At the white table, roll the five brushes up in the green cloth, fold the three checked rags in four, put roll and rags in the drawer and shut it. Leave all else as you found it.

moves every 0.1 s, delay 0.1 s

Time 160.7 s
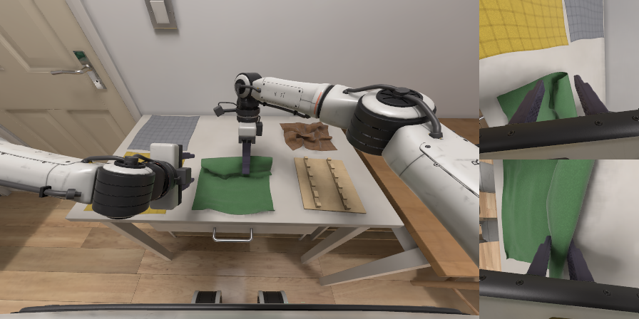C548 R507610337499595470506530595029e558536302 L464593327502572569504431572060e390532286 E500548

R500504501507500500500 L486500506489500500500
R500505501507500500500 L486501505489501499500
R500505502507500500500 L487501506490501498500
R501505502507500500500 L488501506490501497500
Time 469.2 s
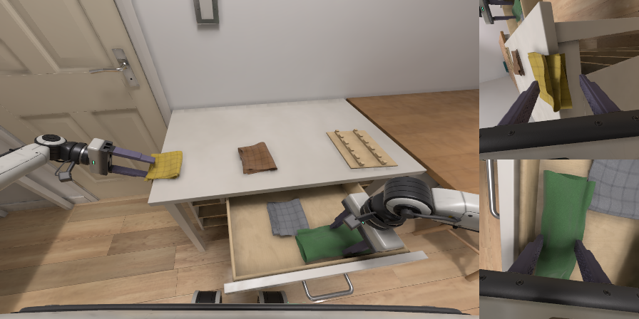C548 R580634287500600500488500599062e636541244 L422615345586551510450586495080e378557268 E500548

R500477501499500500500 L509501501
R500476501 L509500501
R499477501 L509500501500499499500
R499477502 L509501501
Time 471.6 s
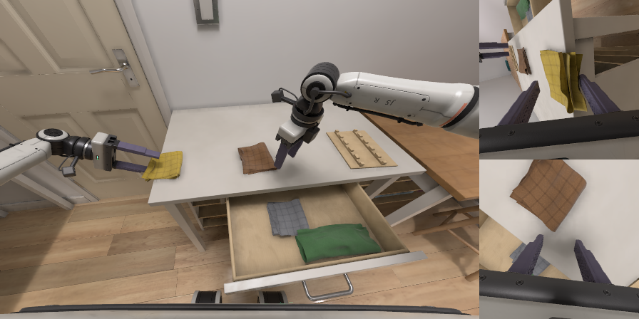C548 R539600341497599511578496562062e604531289 L427609345586550511450587494080e376555266 E500548

R476499533502516502500 L498496499
R476499533502516502500 L499496500
R475499533503516502500 L499496500
R475500533503516502500 L498497500
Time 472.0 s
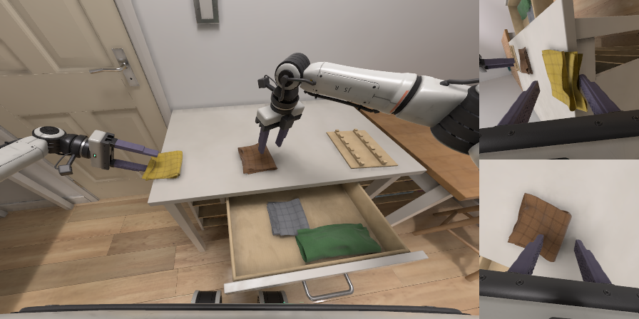C548 R526599358497599514592497538062e585532299 L427607345586550511450587494080e376555265 E500548

R477500532502515502500 L499497500
R481501528502513502500 L500497500
R485504523502510501500 L502497500
R490507517501507501500 L503497500
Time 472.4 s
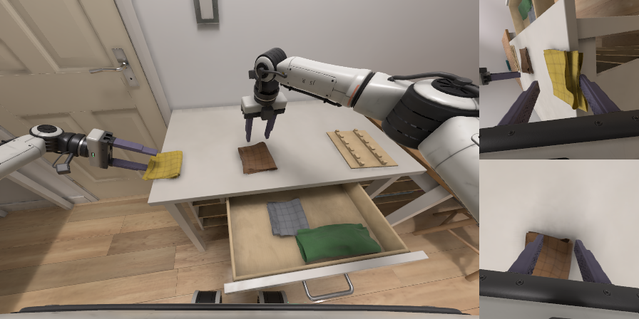C548 R519600369497599516598499520062e572533302 L427606345586550511450587494080e376555265 E500548

R493508513501504501500 L504498501
R494508511501503501500 L505498501
R495507509501503500500 L505499500
R497505506 L502499500
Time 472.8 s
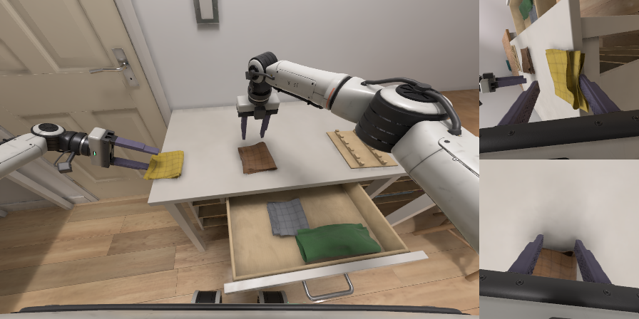C548 R515604375498599517599500513062e560535302 L429605345586550511450587494080e375554265 E500548

R498502503 L501500500
R499501502
hold
hold
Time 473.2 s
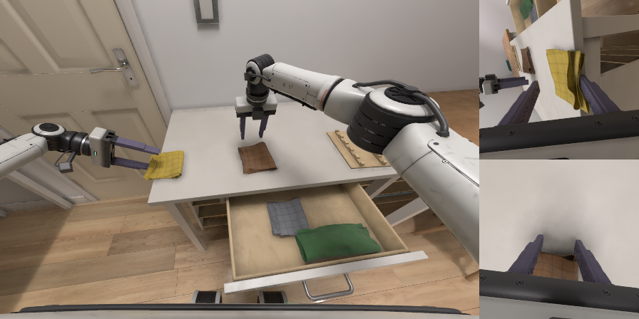C548 R515604376498598518599500512062e559536302 L429605345586550511450587494080e375554265 E500548

hold
L500500500500500500492
hold
hold
L500500500500500500492
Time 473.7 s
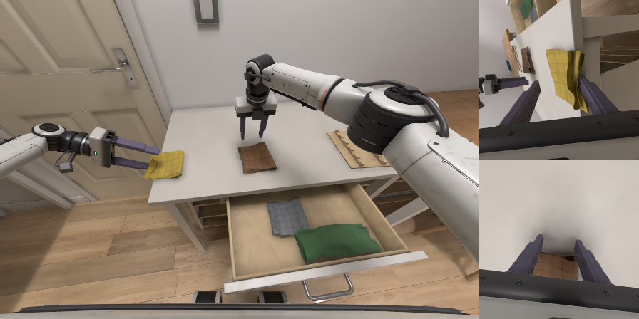C548 R515604376498598518599500512062e559536302 L429605345586550511451587494072e375554265 E500548

L500500500500500500492
L500500500500500500492
L500500500500500500492
L500500500500500500492
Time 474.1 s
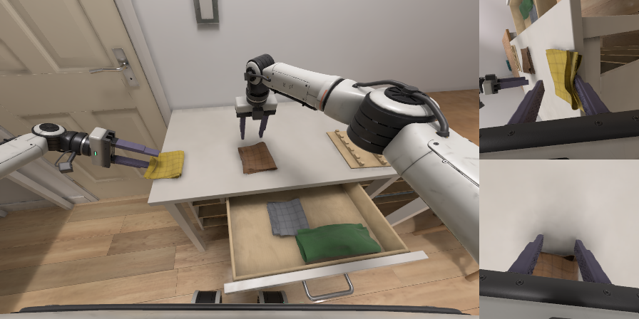C548 R515604376498598518599500512062e559536302 L429605345586550511451587494056e375554265 E500548

L500500500500500500492
L500500500500500500492
L500500500500500500492
L500500500500500500492
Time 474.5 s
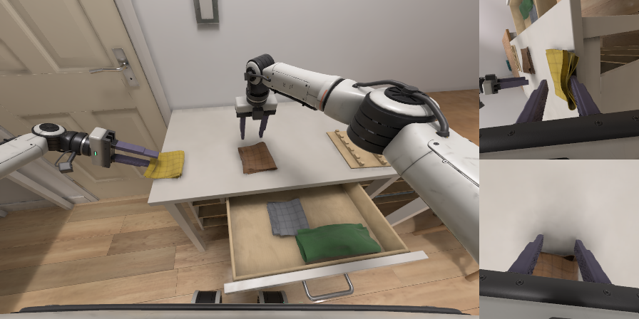C548 R515604376498598518599500512062e559536302 L429605345586550511451587494040e375554265 E500548

L500500500500500500494
hold
hold
L499501500
L498504500
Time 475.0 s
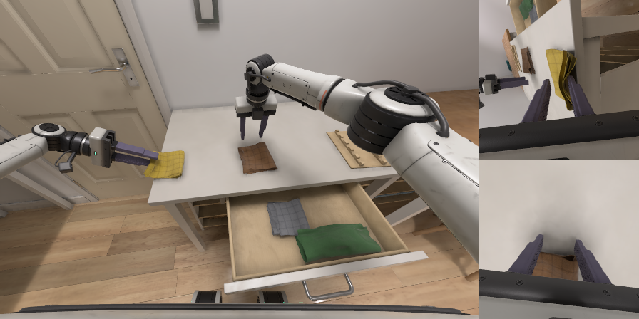C548 R515604376498598518599500512062e559536302 L429605345586550511450587494034e375554265 E500548

L496507500
L495509499
L495509499499500501500e502499503
L496507499499500503500
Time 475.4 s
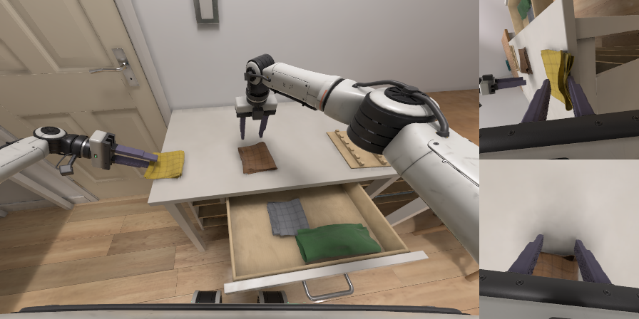C548 R515604376498598518599500512062e559536302 L427608345586550510450587494034e376555266 E500548

L498505500499500506500
L500503500499500509500
L500501501499500510500
L501501500499500511500
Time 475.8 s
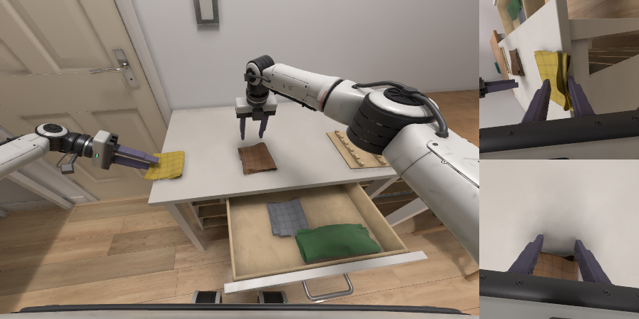C548 R515605376498598518599500512062e559536302 L426611345579560509440580493034e375553266 E500548

L501501500499500511500
L501501500498500511500
L501501500498500511500
L501500501499500509500
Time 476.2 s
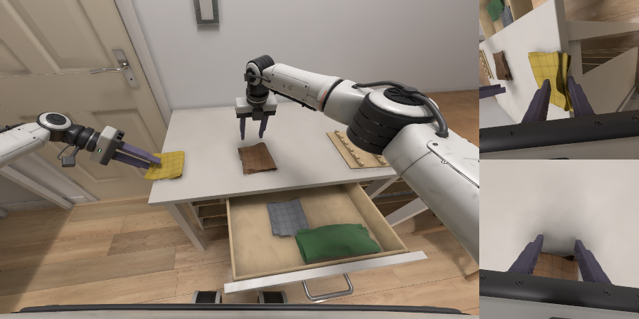C548 R515605376498598518599500512062e559536302 L427611345569572508429570491034e375550266 E500548

L500501500499500506500
hold
hold
hold
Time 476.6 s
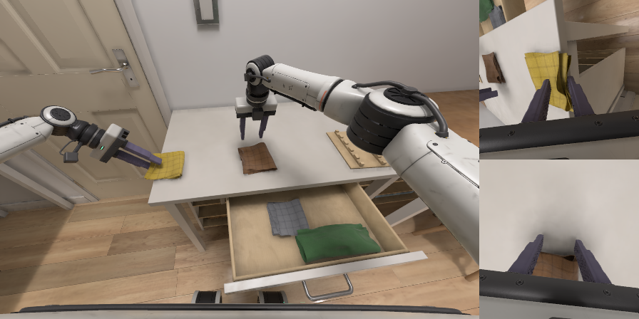C548 R515605376498598518599500512062e559536302 L427612345564577507424564491034e375548267 E500548

L500499500500500500492
hold
hold
hold
L500500500500500500492
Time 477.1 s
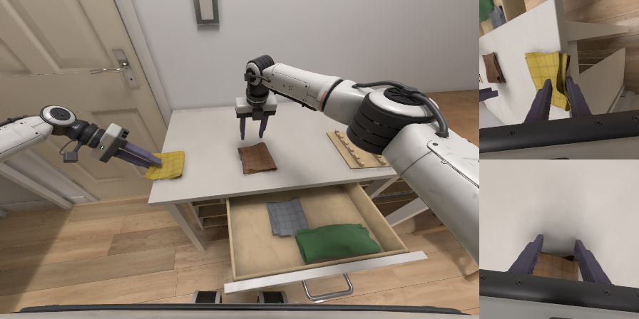C548 R515605376498598518599500512062e559536302 L427611345564577507424564491026e375548267 E500548

hold
L500500500500500500492
hold
L500500500500500500495
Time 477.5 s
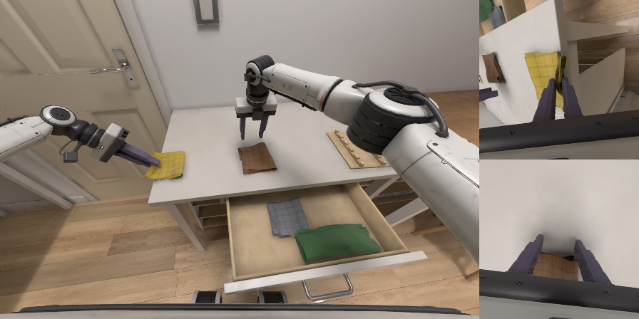C548 R515605376498598518599500512062e559536302 L427611345564577507424564491013e375548267 E500548

hold
L500500500500500500497
hold
hold
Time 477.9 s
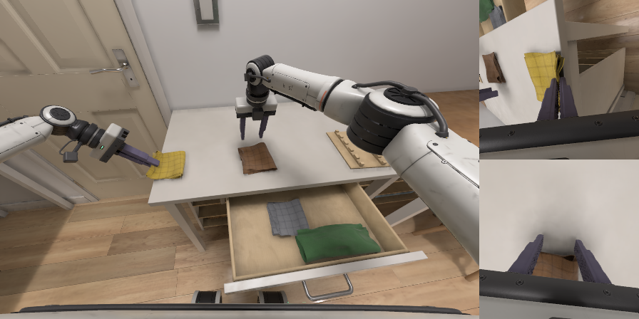C548 R515605376498598518599500512062e559536302 L427611345564577507424564491005e375548267 E500548

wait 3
L501499500
L502498500500500501500
L503493501500500503500
L504488501500500504500
L506483501500500506500
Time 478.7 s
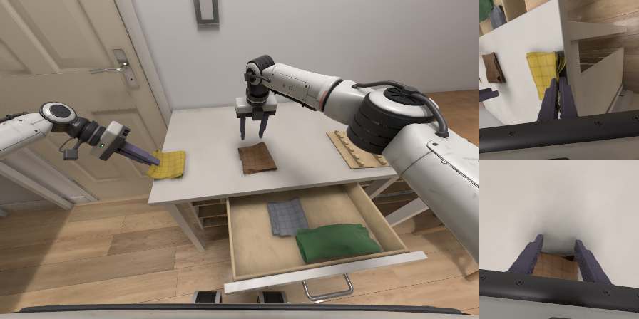C548 R515605376498598518599500512062e559536302 L428608345561579507422561491004e375546267 E500548

L507481501499500506500
L508480500499500507500
L510479500499500507500e503487508
L512479500499501508500e504485508
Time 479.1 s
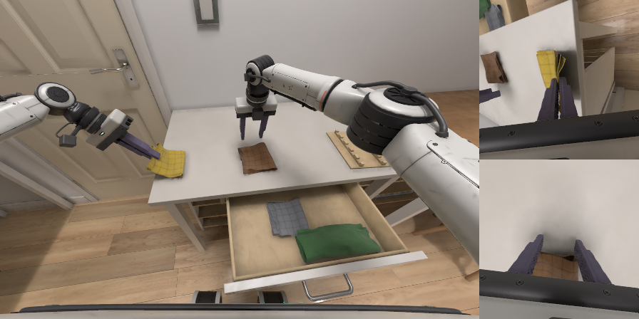C548 R515605376498598518599500512062e559536302 L431601345553584507416554490004e375543268 E500548

L514480499499501508500
L514481498498500509500
L515480498499500508500
L517482496499500508500
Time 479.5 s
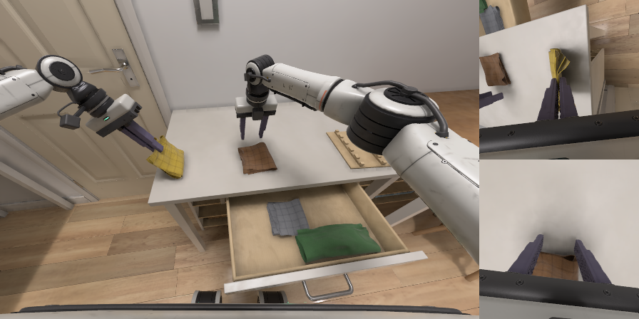C548 R515605376498598518599500512062e559536302 L437592345542590505410543489004e377537273 E500548

L519485493499500507500
L523490488499500505500
L528494483499500503500
L532497479499500502500
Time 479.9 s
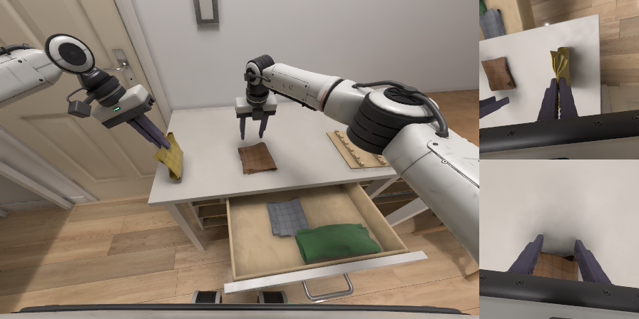C548 R515605376498598518599500512062e559536302 L448586340533594504406533489004e381533277 E500548

L534499477
L533500476500501501500e506494506
L533500476500501501500
L534500476499500501500
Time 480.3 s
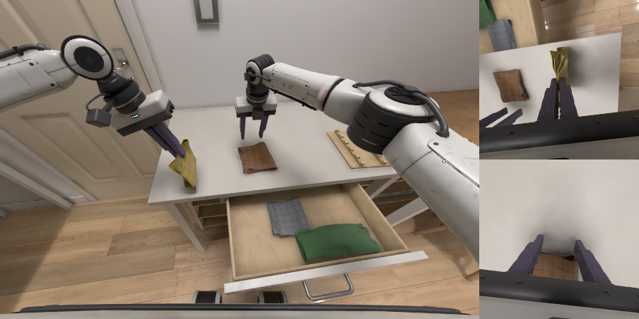C548 R515604376498598518599500512062e559536302 L463585329531595504406531489004e384530280 E500548

L534500477499500501500
L533500476
L533500476500500501500
L533500476
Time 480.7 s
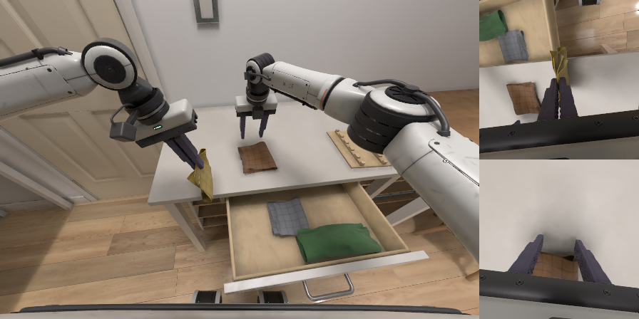C548 R515604376498598518599500512062e559535302 L476585320529595504405530489004e388530284 E500548

L534500477499500501500
L534500477499500502500
L533500476
L533500477e526491515
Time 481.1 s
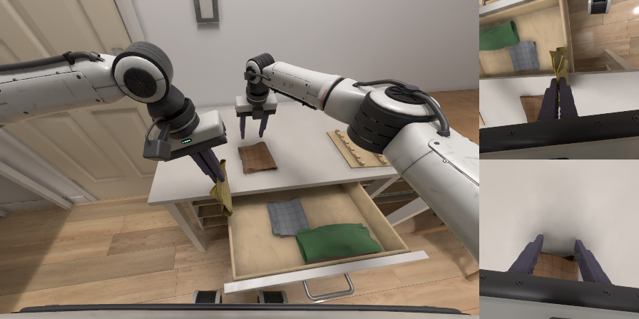C548 R515604376498598518599500512062e559536302 L491585309527596503404527488004e398527291 E500548

L532502478500501501500
L530506481
L529511483
L527514486
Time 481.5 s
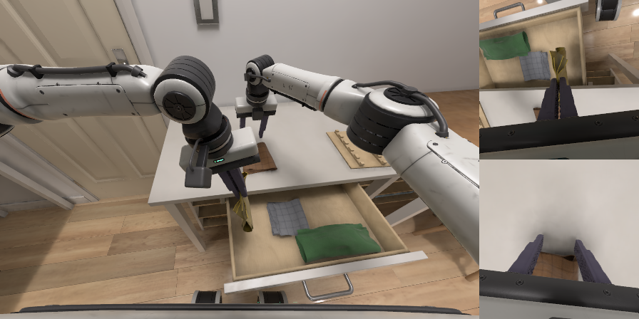C548 R515605376498598518599500512062e559536302 L506588299525597503404526489004e414526299 E500548

L526516488500500500500
L525516489
L525517490
L525517489500500500500
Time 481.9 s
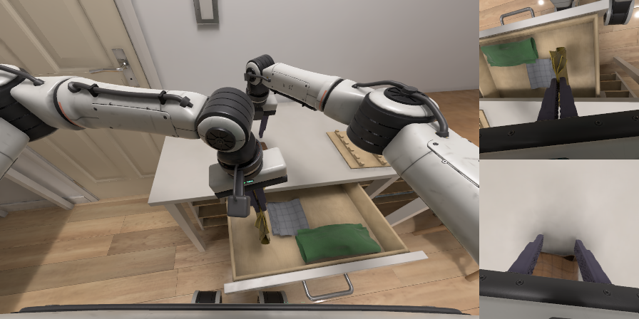C548 R515605376498598518599500512062e559536302 L516594294525597503404525489004e423528302 E500548

L524517489
L525517489
L524517489500500501500e530504502
L521514491
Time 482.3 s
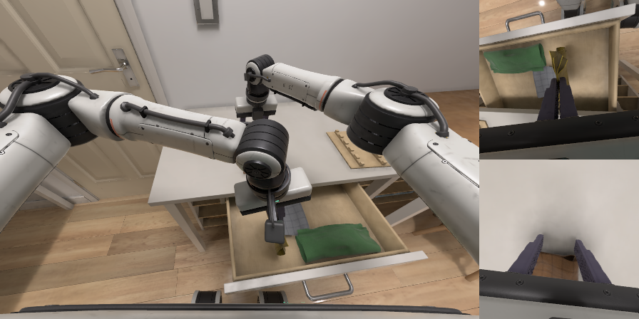C548 R515604376498598518599500512062e559536302 L527602289524597503404525489004e436531304 E500548

L517511493
L511506495
L505503498
hold
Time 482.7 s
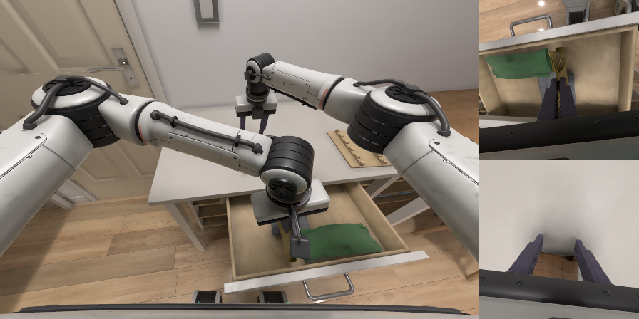C548 R515604376498598518599500512062e559535302 L533605286524597503404524489004e445532304 E500548

L500501500
hold
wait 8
L500502500
L500505499
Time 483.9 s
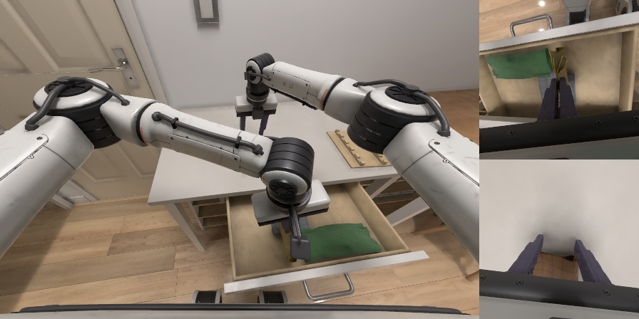C548 R515604376498598518599500512062e559535302 L533606286524597503404524489004e445533304 E500548

L500509499500499499500
L501512499
L501514499500500499500
L501515498500500499500
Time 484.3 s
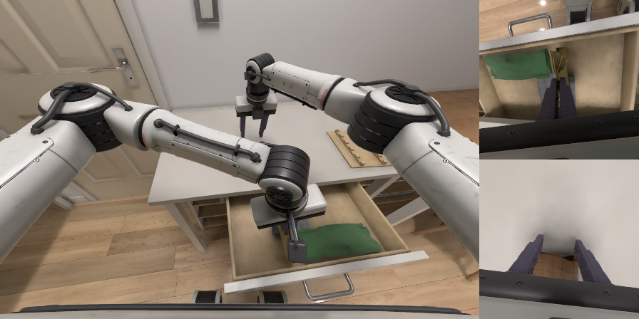C548 R515604376498598518599500512062e559535302 L534610286525597503404525488004e445536304 E500548

L500514499500500498500
L499514499500500498500
L497514499500500498500
L494512499500500497500
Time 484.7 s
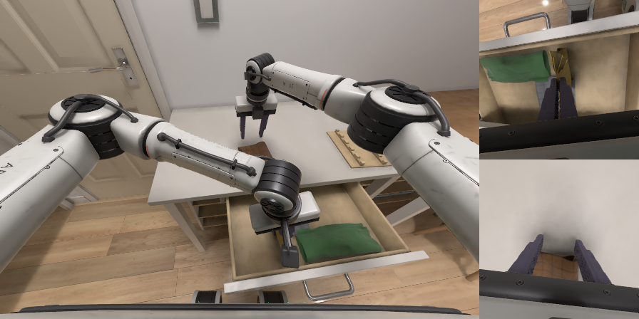C548 R515604376498598518599500512062e559535302 L533616285527596503405527488004e444539304 E500548

L492511498500500497500
L490510498500500497500
L490509499500500497500
L489509499500500497500
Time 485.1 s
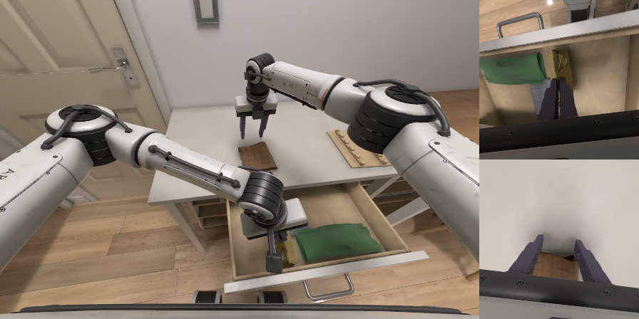C548 R515604376498598518599500512062e559535302 L530621285532595503406533488004e436544304 E500548

L489509499501500497500e483503498
L489509498501500497500
L489509498500500498500
L489509499500500498500
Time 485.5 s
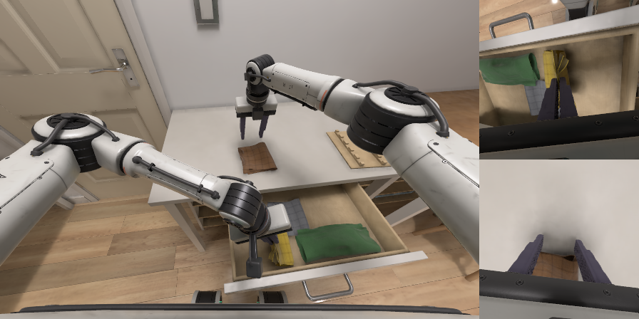C548 R515605376498598518599500512062e559536302 L525626284536593504408537489004e431547303 E500548

L489509499500500497500
L489509498500500497500
L489510498501500497500
L490511499
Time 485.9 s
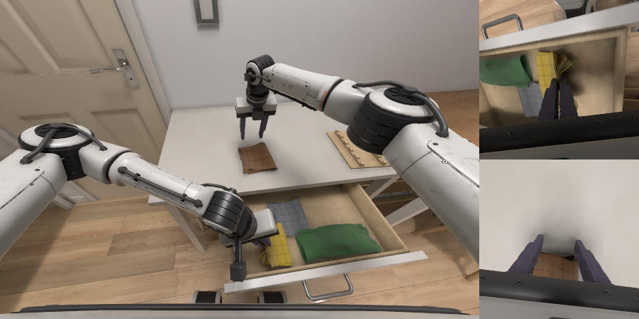C548 R515605376498598518599500512062e559536302 L520630284541591504409541489004e421551301 E500548

L490510499500500498500
L490510499500500497500
L491510498500500497500
L492509499500500498500
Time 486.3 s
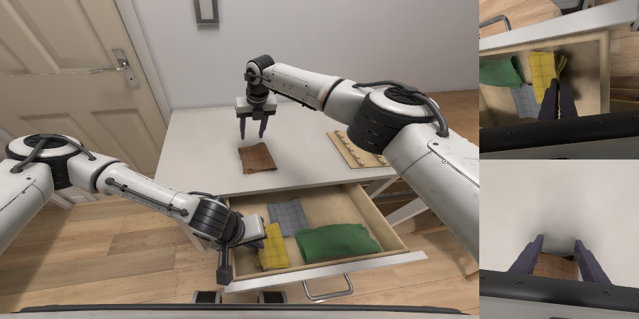C548 R515605376498598518599500512062e559536302 L516634283544590505411544489004e416554298 E500548

L493508499500500498500
L496505499e495502497
L499502500e499499500
Le501498501
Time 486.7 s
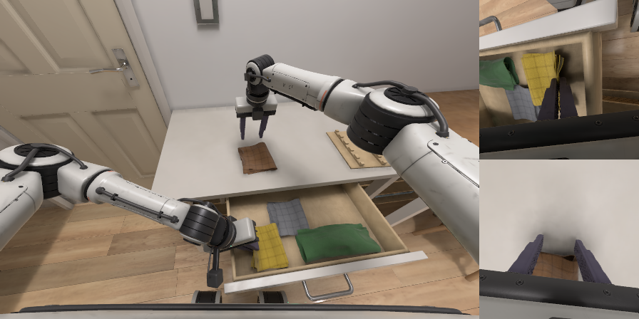C548 R515605376498598518599500512062e559536302 L513638283547588505412547489004e412556296 E500548

hold
hold
hold
L500500500501500500518
hold
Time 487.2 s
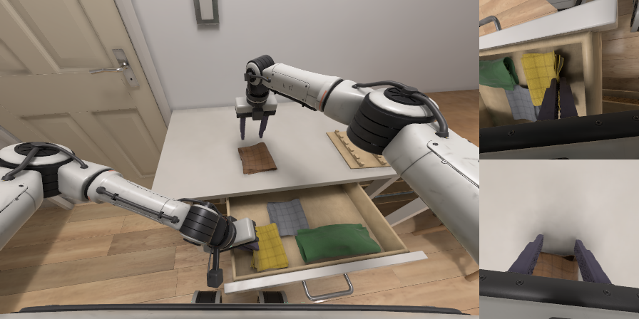C548 R515605376498598518599500512062e559536302 L513638283546588505412547489004e412556296 E500548

L500500500500500500500
hold
hold
hold
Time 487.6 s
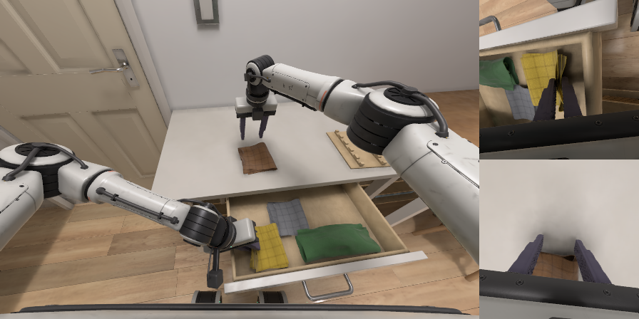C548 R515605376498598518599500512062e559536302 L513638283546588505412547489022e412556296 E500548

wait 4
L499500500
L499499500500500501500
L498498499500500503500
L496497499499500505500
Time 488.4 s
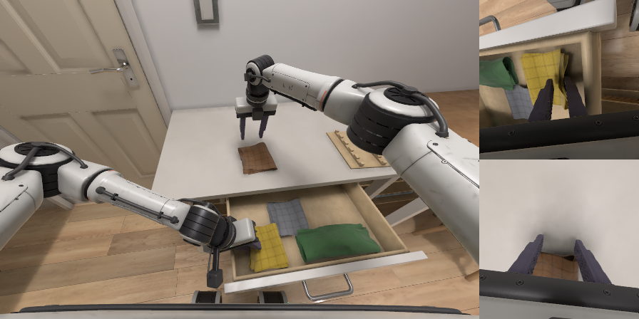C548 R515605376498598518599500512062e559536302 L513638283545589506412546489022e412556296 E500548

L494496499499500507500
L494494499499500508500
L494492499499500508500
L494491500499500507500
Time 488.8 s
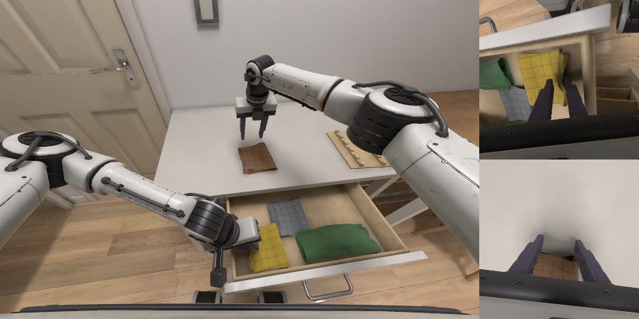C548 R515605376498598518599500512062e559536302 L510635282534594504407535488022e417551300 E500548

L494489499499500505500
L494487499499500504500e503484504
L495484499499500504500
L495481500500500504500
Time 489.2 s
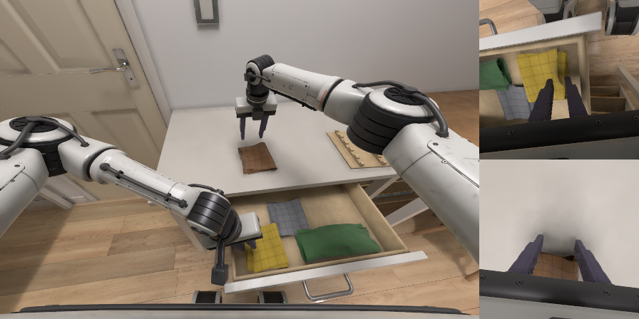C548 R515605376498598518599500512062e559536302 L508630282528596503405529488022e419546301 E500548

L495476500500500503500
L494473501499500503500
L494470501
L494469501500500502500
